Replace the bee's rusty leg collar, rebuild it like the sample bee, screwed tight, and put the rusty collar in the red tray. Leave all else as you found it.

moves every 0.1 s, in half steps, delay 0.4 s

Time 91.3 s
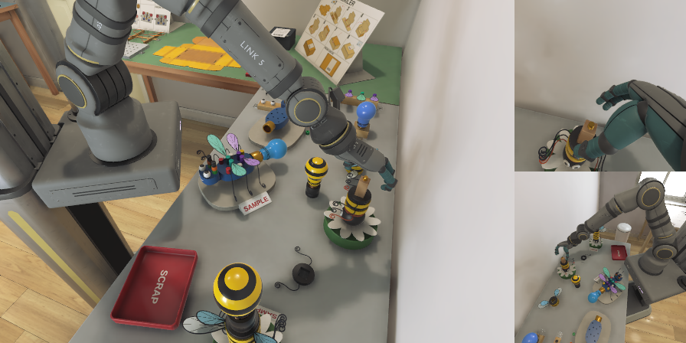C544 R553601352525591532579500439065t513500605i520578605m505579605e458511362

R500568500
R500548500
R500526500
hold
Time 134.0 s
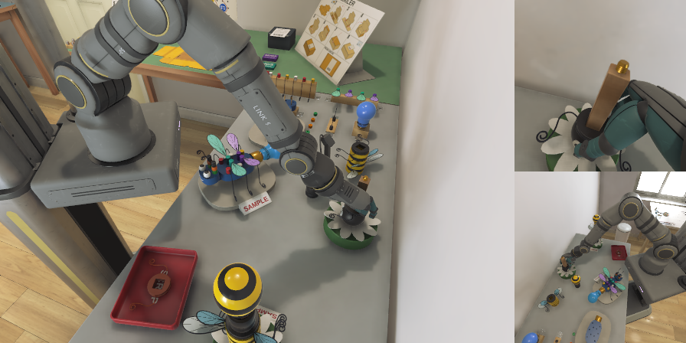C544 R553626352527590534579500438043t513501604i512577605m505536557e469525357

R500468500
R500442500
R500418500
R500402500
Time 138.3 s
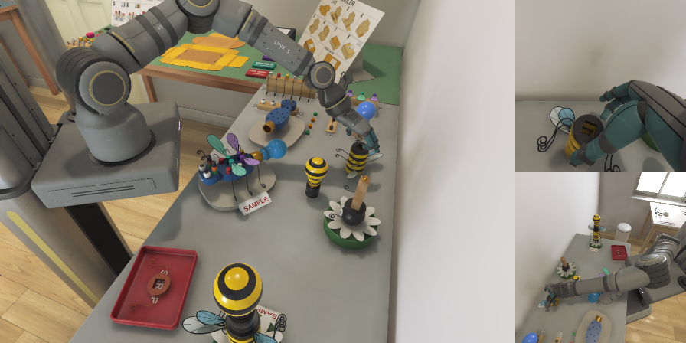C544 R568621404534591523555500417067t513493604i517587605m504557599e466543421

hold
hold
R500512498t500504501i500492501m500495500
R502530498t500509501m500490500
R502554498i500493501m500489500
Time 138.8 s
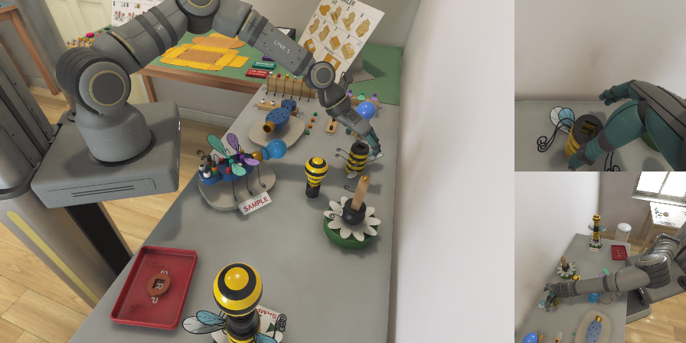C544 R568621404534591523555500417081t513490603i520589604m506590605e466543421

R500570498t500506500i500496500m500495500
R500568498t500502500i500498500
R498554498t500506501i500496500m500497500
R500532498t500503500i500499500m500499500
Rt500501500
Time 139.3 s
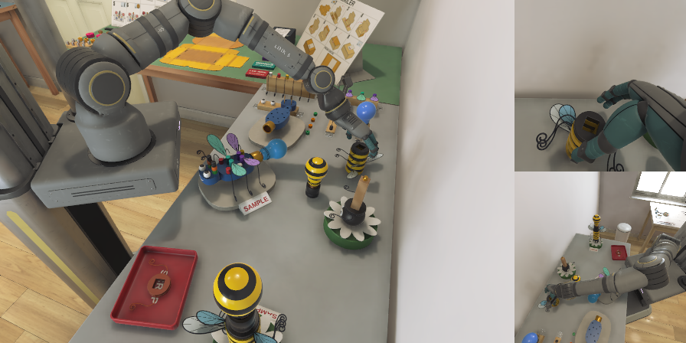C544 R568625404534591523555500417071t513497605i520581605m505581605e467545421

Rt500498500i500501500
Rt500498500
hold
hold
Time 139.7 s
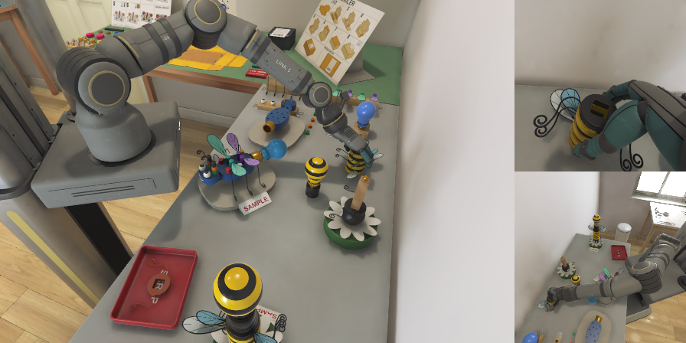C544 R568633404534591523555500417063t513502605i520577605m505578605e469552421

Rt500504500i500495500m500494500
Rt500510500i500490500m500489500
Rt500511500i500489500m500488500
Rt500510500i500496500m500495500
R500500500t500498500i500495500
Rt500502500i500498500m500498500
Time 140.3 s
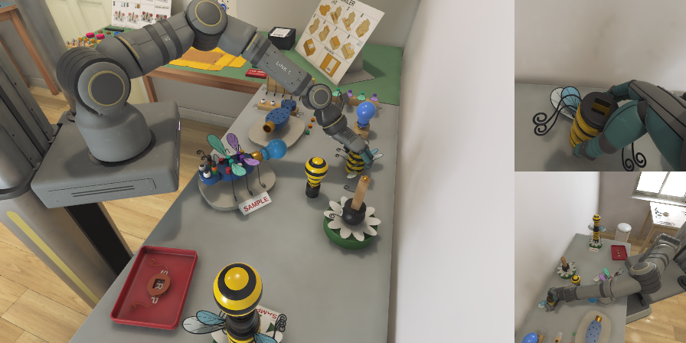C544 R568635404534591523555500417063t513501605i520577606m505577605e469552421

Rt500507499i499496499m500495499
Rt501513499i499495500m500494499
Ri499495500
Rt501513498i500493499m500493498
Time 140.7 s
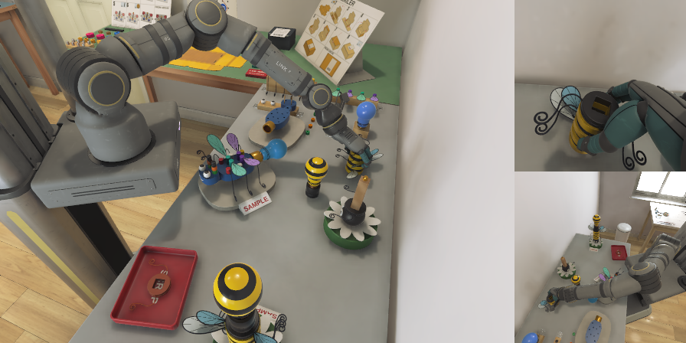C544 R568635404534591523555500417048t513508605i520568606m505568605e469552421

Ri500492499m500492499
hold
Ri499493499m500493499
hold
R500494498
R500488498
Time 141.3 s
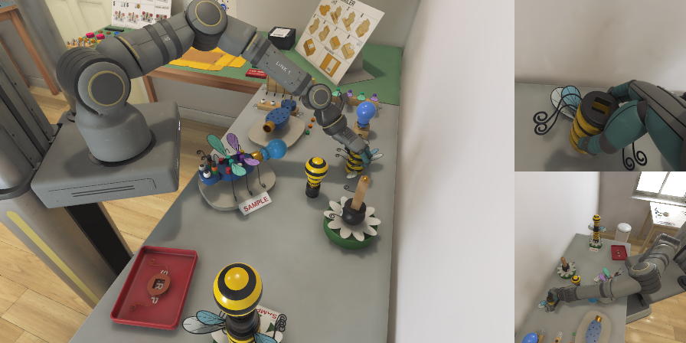C544 R568635404534591523555500417045t513509604i521567605m505566605e469552421

R500476498
R500464498
R500458500
R500460500
R500472500
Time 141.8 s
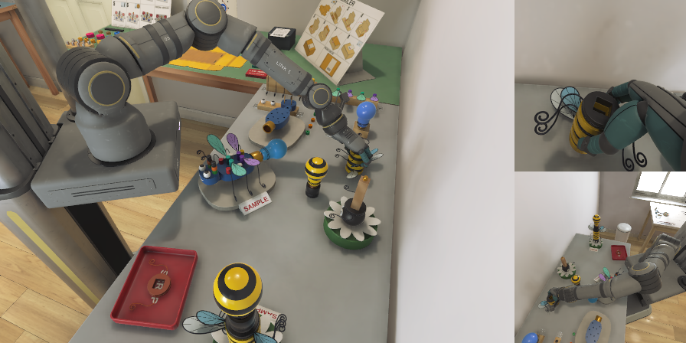C544 R568634404534591523555500417045t513509604i520566605m505566605e469552421

hold
hold
hold
hold
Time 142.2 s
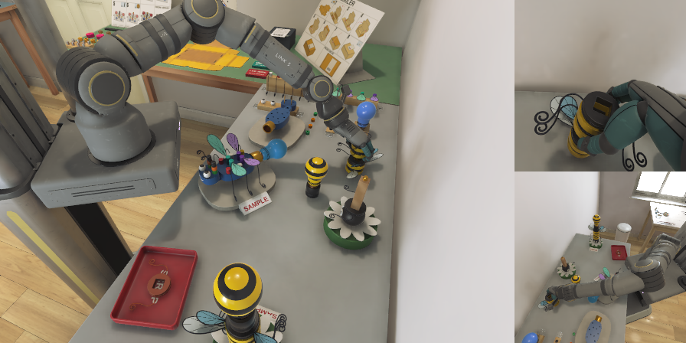C544 R568629404534591523555500417045t513509604i520566605m505566605e468548421

hold
R500496498498500502500
R500492498496500506500
R500486498
R500482496
R497474486498496502500
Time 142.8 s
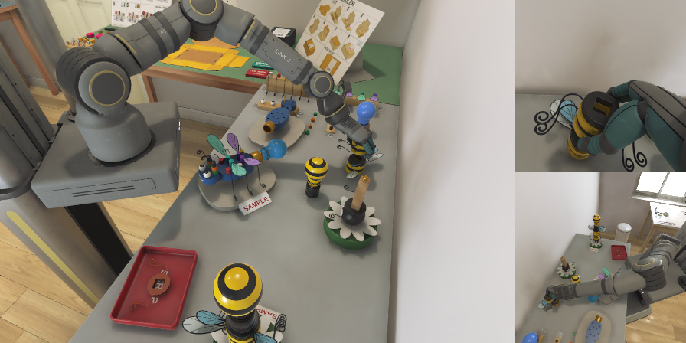C544 R568627404534591523555500417045t513509604i520566605m505566605e467547421

R493466474498494500500
R488458453500492500500
R483454437500490500500
R478450419500488500500
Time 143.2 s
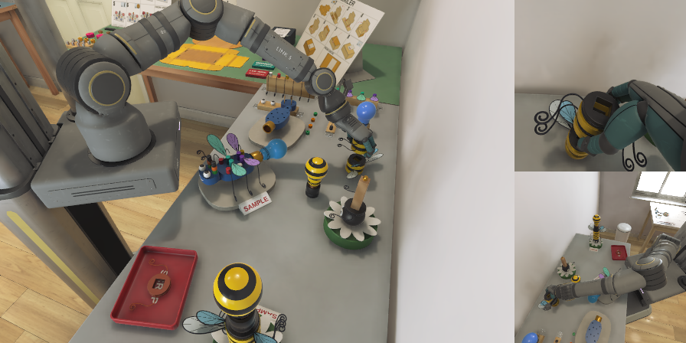C544 R568625404531593521555500417045t513509604i520566605m505566605e467546421

R476446411500486500500
R473442405500486500500
R473442403500484500500
R473442403500484500500
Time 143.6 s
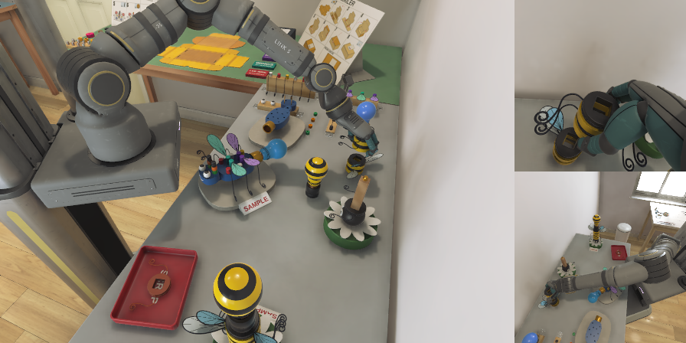C544 R566619398531593522558500419045t513509604i520566605m505566605e467539418

R473442403500484500500
R473442403500486500500
R473442405500486500500
R473444407500486500500
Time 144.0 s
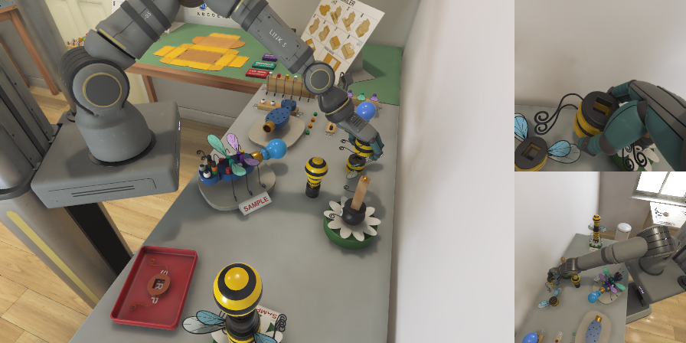C544 R562611384529593524564500423045t513509604i520566605m505566605e466525406

R476446413500486500500
R478458421500488500500
R483472433500488500500
R487496449500490500500
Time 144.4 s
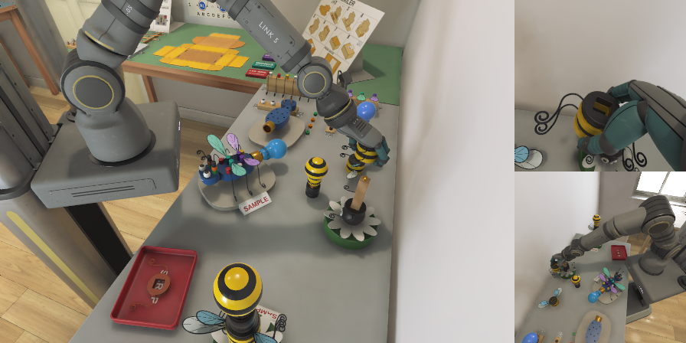C544 R558602369527593526570500429045t513509604i520566605m505566605e463514389

R492514464502490500500
R495524480502492500500
R498524490
hold
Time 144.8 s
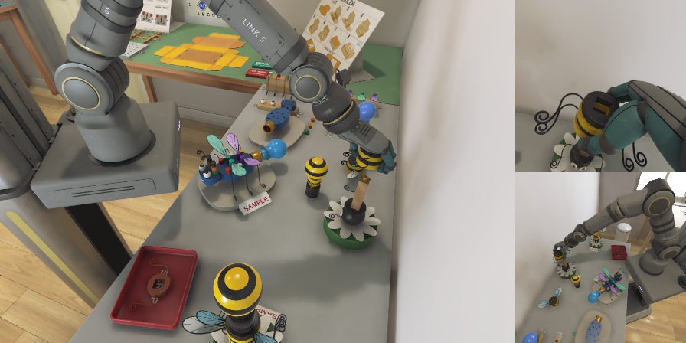C544 R554595356525593528575500434045t513509604i520566605m505566605e458509374

R500508498
hold
hold
hold
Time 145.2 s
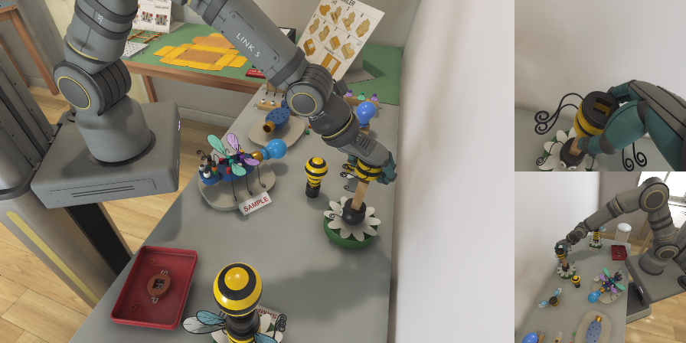C544 R553598352523593530579500438045t513509604i520566605m505566605e458510367

hold
hold
hold
R500500502
hold
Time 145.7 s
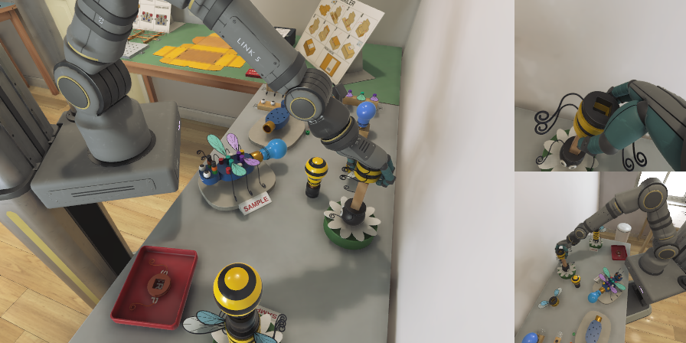C544 R553599351523593530579500438045t513509604i520566605m505566605e458511366

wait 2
R500506500
R500516500
R500526500
R500532500
R502532500
R500534500
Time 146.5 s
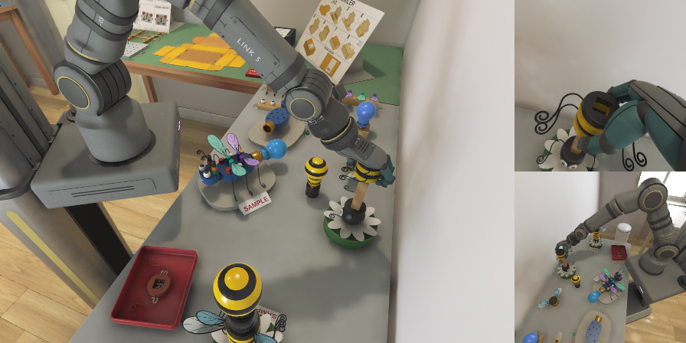C544 R553599352523593530579500438045t513509604i520566605m505566605e458511366

R500534500
R500534500t500513499m500493498
R500534500
R500534500
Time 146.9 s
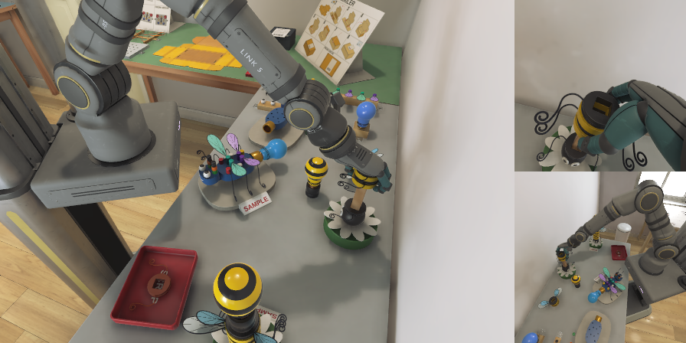C544 R553605352523593530579500438045t513509604i520566605m505566605e460512365

R500540500
R500546500
R500556500
R500562500
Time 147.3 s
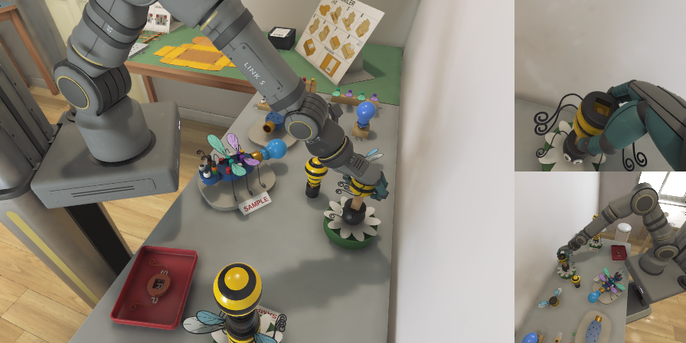C544 R553610352523593530579500438045t513509604i520566605m505566605e462515364

R500554500
R500542500
hold
hold
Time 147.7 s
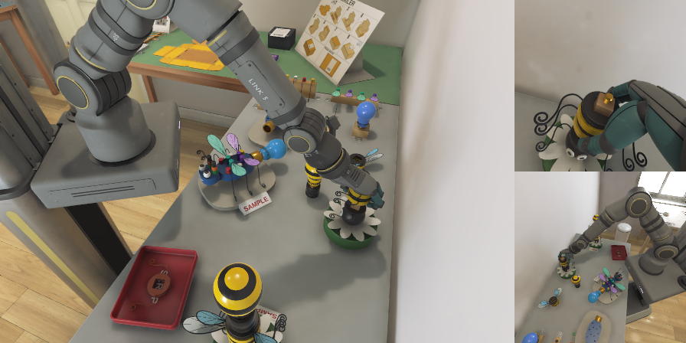C544 R553618352523593530579500438045t513509604i520566605m505566605e466518362

hold
R500502500
hold
hold
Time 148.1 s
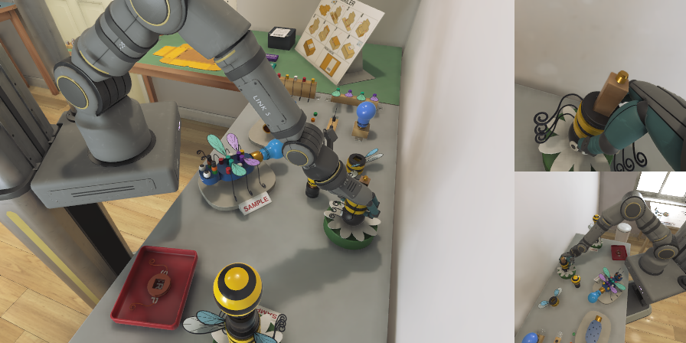C544 R553624352523593530579500438045t513509604i520566605m505566605e469523360

Rt500507500i500497500m500497499
Rt499500500i500500501m500500501
Rt500499500i500501500m500501500
Rt500499500i500502500m500501500
Rt500498500m500502500
Rt500497500i500503500m500503500
Rt500493500i500509500m500509500
Rt500494500m500509500
Rm500507500
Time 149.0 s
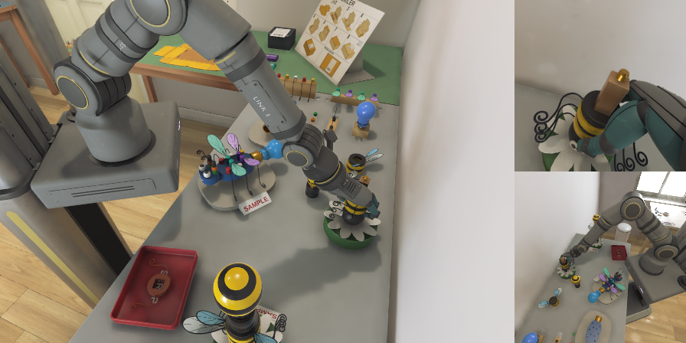C544 R553625352523593530579500438048t513507604i520568606m506567605e469523360

Rt500499500
hold
hold
R500492500
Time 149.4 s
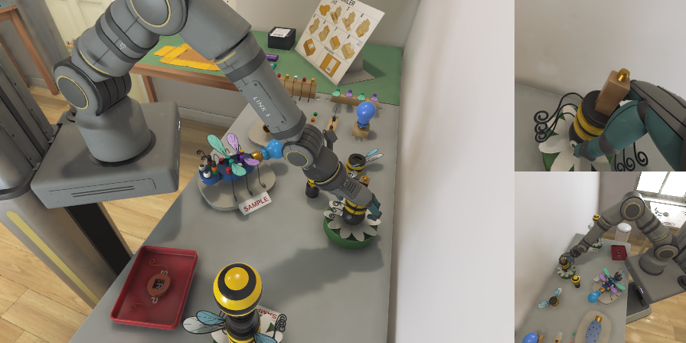C544 R553625352523593530579500438063t513501604i521576606m506576605e469523360

R500478500
R500454500
R500428500
R500406500
R500396500
R500406504500500502500
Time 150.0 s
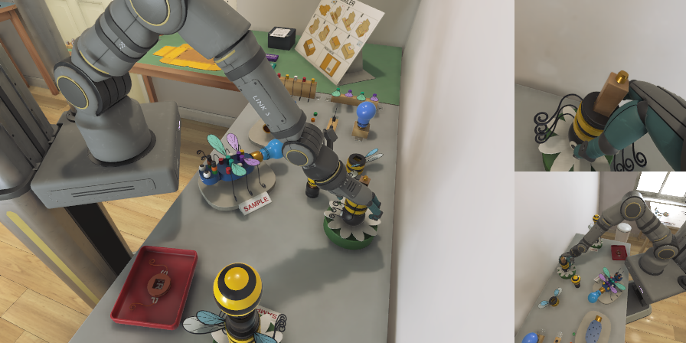C544 R553624352523593530579500438065t512500604i521577606m506578605e469522361

R505426516496502504500
R512464537494504506500
R521506569490508508500
R529542595489510511500
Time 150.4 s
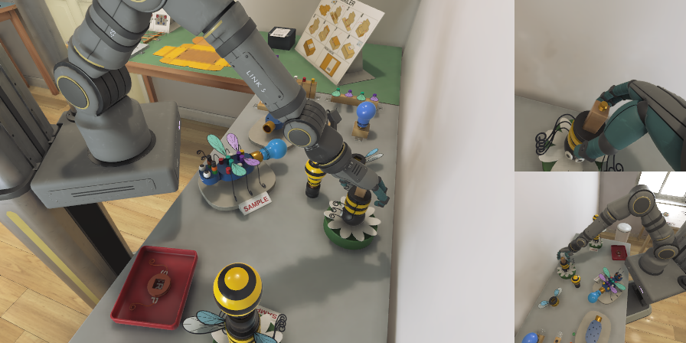C544 R553611352523593530579500438065t512500604i521577606m506578605e463515364

R536562612485512511500
R538568622485512511500
R538570626483510511500
R538570628485510511500
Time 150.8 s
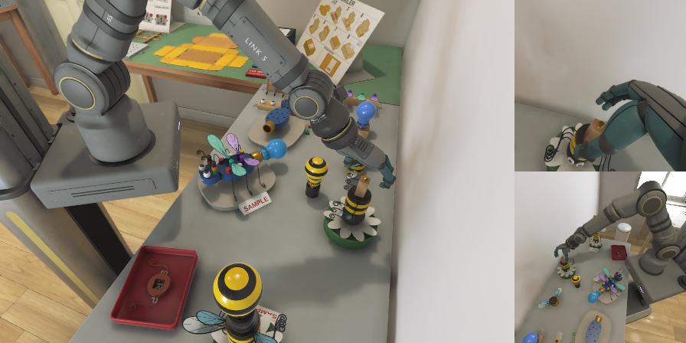C544 R554603356521594527577501437065t512500604i521577606m506578605e462512373

R538572628485510513500
R538572624485512513500
R536570618487512513500
R529562603489510511500
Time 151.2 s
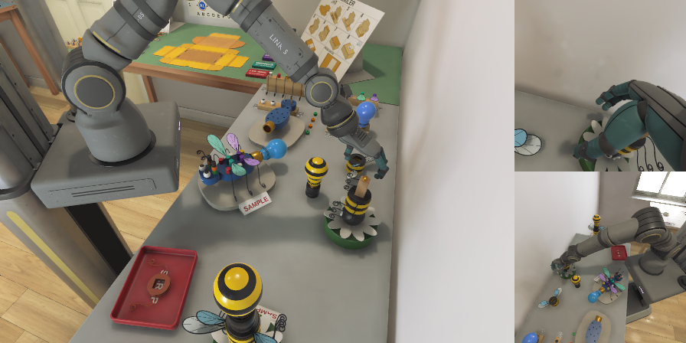C544 R559614374516597519573501432065t512500604i521577606m506578605e469523397

R520548577492506508500
R513530551494504504500
R505516526
hold
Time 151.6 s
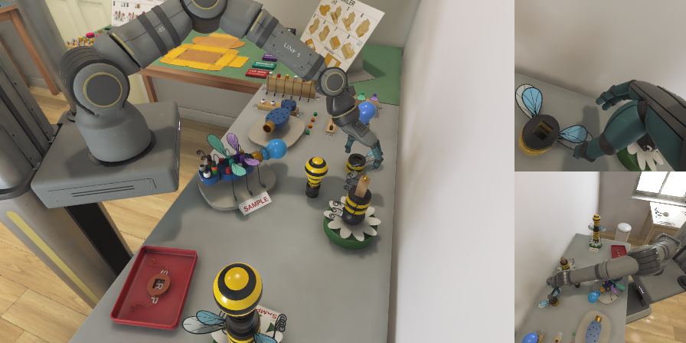C544 R566625394510599510569501427065t512500604i521577606m506578605e472543414

hold
hold
hold
hold
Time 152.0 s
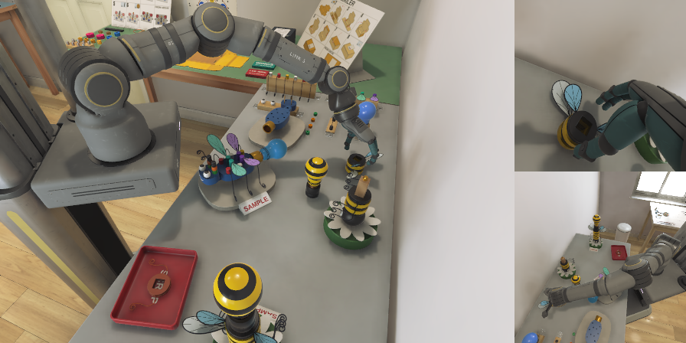C544 R568631404506600506566500425065t512500604i521577606m506578605e473554416

hold
R502498496
hold
hold
R500498498
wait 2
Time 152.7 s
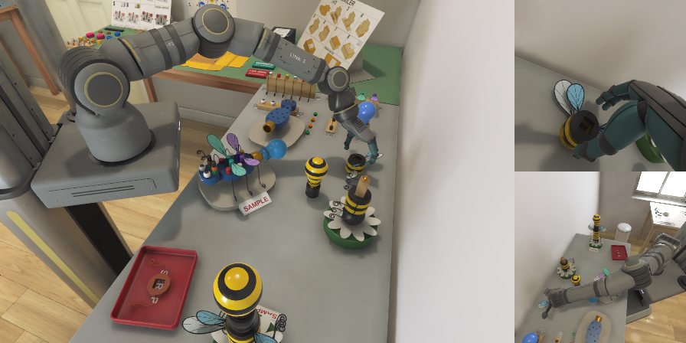C544 R568632405507600506566500425065t512500604i521577606m506578605e473555416

R500512500
R500526498
R500550498
R500564498
R500562500
R498550498
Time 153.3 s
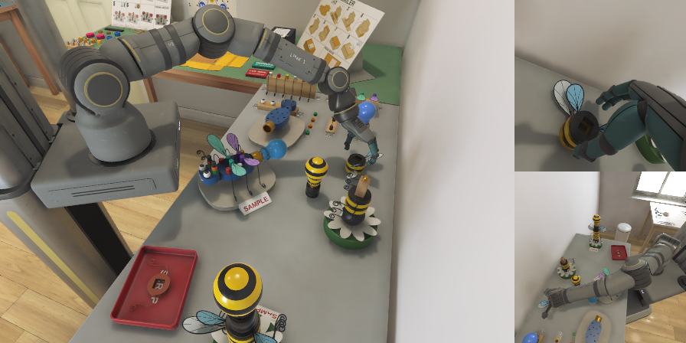C544 R568632404507600506566500425065t512500604i521577606m506578605e474555416

R498530498
hold
hold
hold
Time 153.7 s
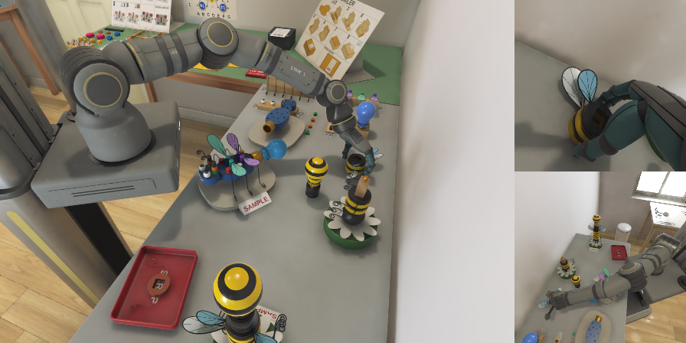C544 R568641404507600505566500425065t512500604i521577606m506578605e475561415

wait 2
Rt500503500i499498500m500497500
Rt500508500i499493500m500492500
R502500500t500512500i500489500m500488500
Rt500504500i500498500m500495500
Rt500505500i500499500m500498500
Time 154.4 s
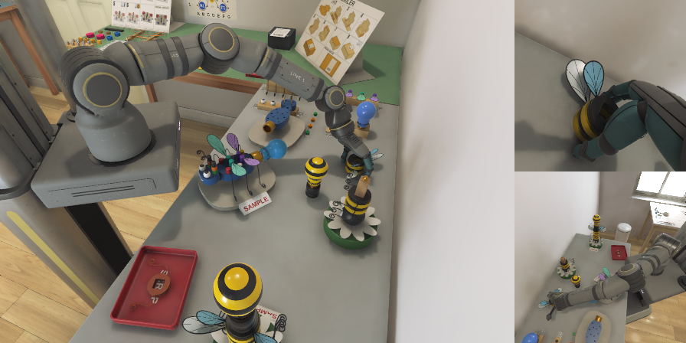C544 R568644404507600505566500425065t512500604i520577606m506578605e475563415

Rt501509499i500497499m500497499
Rt501512499i500494500m500495499
hold
Rt500512499i499492500m500493499
